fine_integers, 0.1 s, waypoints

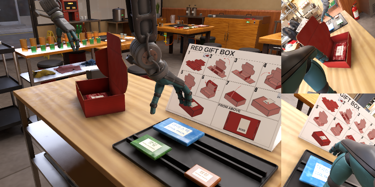R 205 -529 933, 0 0 -100, 100 4 0, 96, tips 15 -17 120, 21 111 122, 4 112 123, -13 112 119. L 69 107 1045, 1 2 -100, -42 91 1, 96, tips 15 13 123, 24 -104 125, 6 -107 125, -10 -40 66. Base. Camera -248 -1084 1262, 49 79 -37, 85 -53 -1
20488,-52873,93343,21770,22633,-86,9600,1512,-1726,12009,2110,11072,12156,379,11156,12263,-1281,11209,11852,6897,10651,104535,-6772,30513,250,9600,1481,1250,12264,2353,-10406,12488,647,-10665,12495,-1042,-4048,6574,0,0,0

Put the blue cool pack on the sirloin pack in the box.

23174,-54734,92509,21385,23023,-87,9600,1568,-1752,12021,2104,11122,12114,378,11222,12238,-1277,11214,11848,6921,10668,104460,-6712,30519,248,9600,1485,1259,12261,2421,-10613,12427,653,-10688,12495,-1043,-4043,6529,-16,54,-4
